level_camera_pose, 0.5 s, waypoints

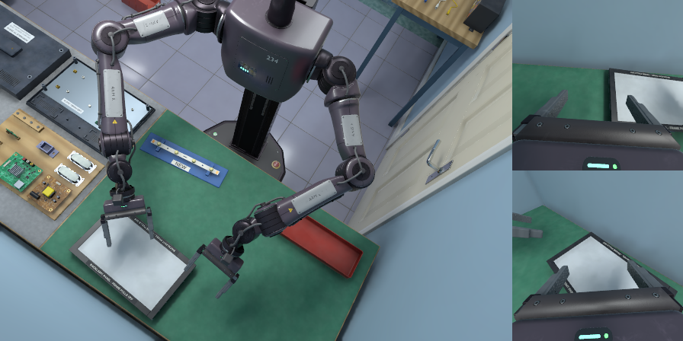R -174 1197 285, 19 57 -80, -97 0 -23, 110. L 48 1202 170, -51 63 -58, -79 -8 61, 110. Base. Camera 1331, 15 90 40, 99 -17 0
R457799321519557420403500477110 L512800293449563442421492561110 B500500500

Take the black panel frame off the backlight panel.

L493800297451558435420500560110
